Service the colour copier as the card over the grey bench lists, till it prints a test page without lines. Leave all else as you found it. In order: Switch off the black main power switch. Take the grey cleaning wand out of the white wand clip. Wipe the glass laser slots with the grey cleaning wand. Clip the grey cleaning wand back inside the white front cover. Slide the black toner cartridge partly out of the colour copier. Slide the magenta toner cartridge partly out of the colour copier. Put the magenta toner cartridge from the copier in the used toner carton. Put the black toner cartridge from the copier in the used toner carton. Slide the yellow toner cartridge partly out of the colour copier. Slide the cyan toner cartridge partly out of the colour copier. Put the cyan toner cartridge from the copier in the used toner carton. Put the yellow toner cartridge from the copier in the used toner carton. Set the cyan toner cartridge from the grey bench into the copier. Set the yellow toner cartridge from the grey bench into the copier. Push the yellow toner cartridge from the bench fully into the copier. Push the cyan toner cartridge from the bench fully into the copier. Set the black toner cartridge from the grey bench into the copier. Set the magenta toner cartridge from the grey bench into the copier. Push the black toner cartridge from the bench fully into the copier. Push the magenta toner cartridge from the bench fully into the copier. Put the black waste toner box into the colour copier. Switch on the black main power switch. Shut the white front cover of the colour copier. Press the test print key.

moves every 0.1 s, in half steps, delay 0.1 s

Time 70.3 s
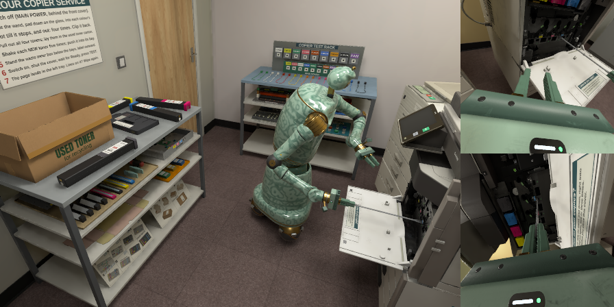C530 R670755548591501459499600500003e566723608 L725739619541535416410499456028e734703729

hold
R502504497502500504500
R506508495502500507500
R517508491502498507500
R527506488
R535504484502500507500
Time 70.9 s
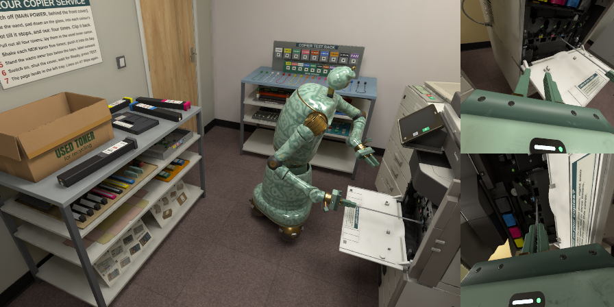C530 R672755547592502460498600501003e567724606 L725739619541535416410499456028e734703729

R538504483
R541504483
R541504483
R539504482
R539504482
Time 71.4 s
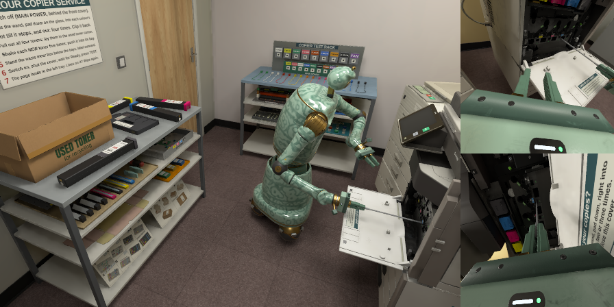C530 R682756542591502460498600501004e575730600 L725739619541535416410499456028e734703729

R539504482
R539504482
R539502482
R541502483
R541504483
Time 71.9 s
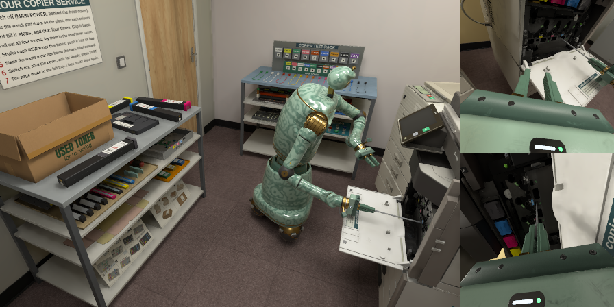C530 R693756537591502460498600501004e584734595 L725739619541535416410499456028e734703729

R539504482
R539504482
R539502482
R539502482
R541504483
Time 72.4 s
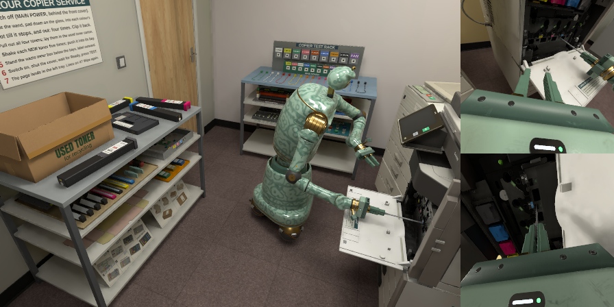C530 R704756532591502460498600501004e593737589 L725739619541535416410499456028e734703729

R541504483
R539504482
R539504482
R541504483
R541502483
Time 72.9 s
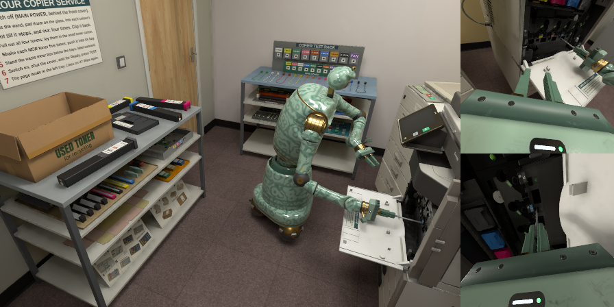C530 R715756528591502460498600501004e604738584 L725739619541535416410499456028e734703729

R541502483
R539504482
R539504482
R541504483
R541504483
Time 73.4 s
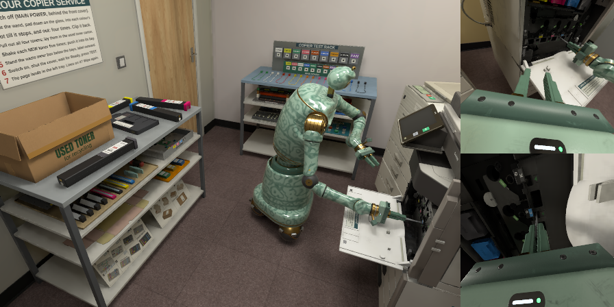C530 R726756523591502460498600501004e615737579 L725739619541535416410499456028e734703729

R540504480
R540502480
R539502482
R538504483
R523504490
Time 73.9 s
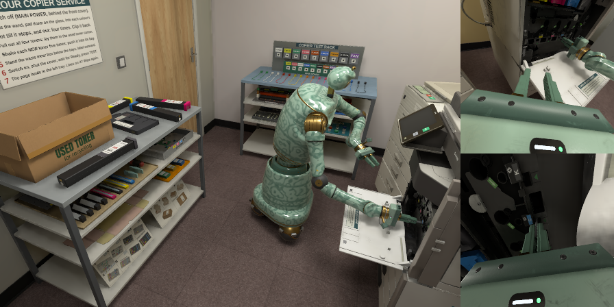C530 R737756518591502460498600501004e628735575 L725739619541535416410499456028e734703729

hold
R508502496
hold
R504502498
R485502506
R465504516
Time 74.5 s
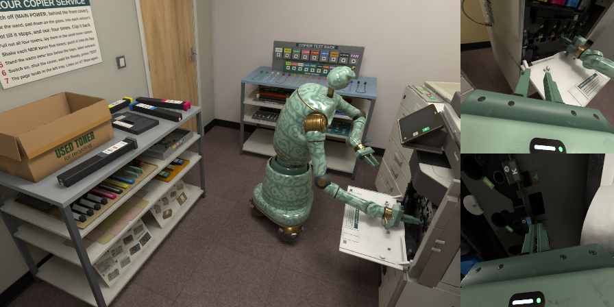C530 R739756517591502460498600501004e630734574 L725739619541535416410499456028e734703729

R454504521
R455504519
R458504519
R458504519
R458504519
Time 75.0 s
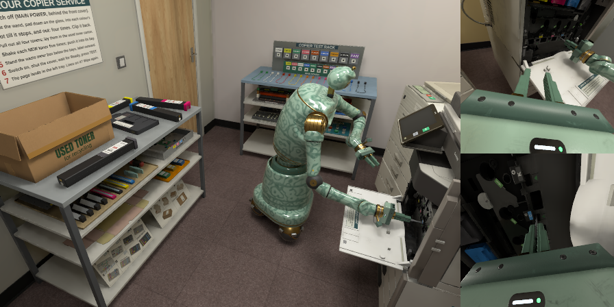C530 R729756521591502459498600501004e619737578 L726739619541535416410499456028e734703729

R457504517
R457502520
R457502520
R458502519
R458504519
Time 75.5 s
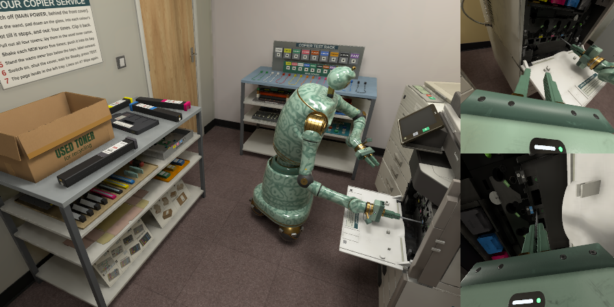C530 R718756526591502459498600501004e607738583 L725739619541535416410499456028e734703729

R458504519
R458502519
R455502519
R455502519
R458504519
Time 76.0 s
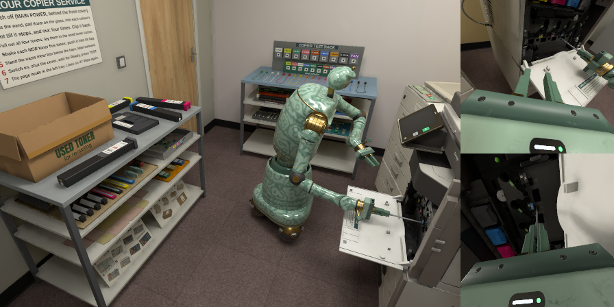C530 R707756531591502459498600501004e596737588 L725739619541535416410499456028e734703729

R458504519
R458502519
R458502519
R457502520
R455502519
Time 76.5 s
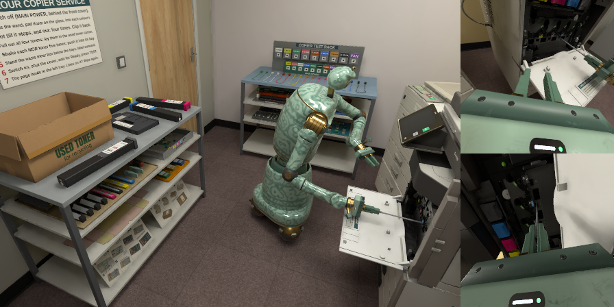C530 R696756536591502460498600501004e587735594 L725739619541535416410499456028e734703729

R458502519e455478503
R458502519e455476503
R458502519e459476511
R457502520e461478515
R457502520e461478515
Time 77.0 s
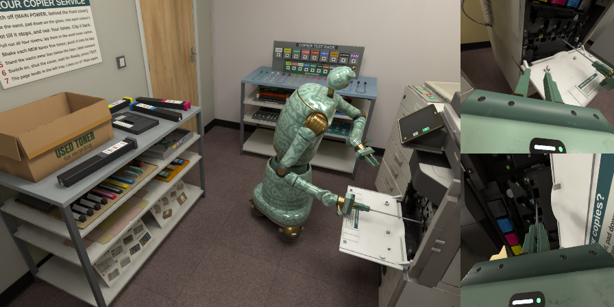C530 R685756541591502460498600501004e577731598 L725739619541535416410499456028e734702729

R458504519e464476515
R458502519e465474516
R457502517e465474516
R457502517e467476517
R461502518
